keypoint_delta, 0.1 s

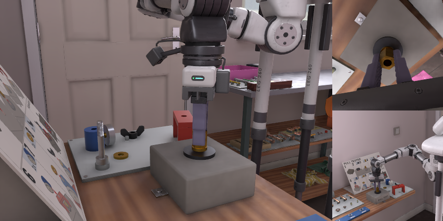R 58 169 479, 0 100 0, 22 0 98, 21. Camera 256, 0 25 97, 100 0 0

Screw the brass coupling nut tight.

R498501500490500516515500486
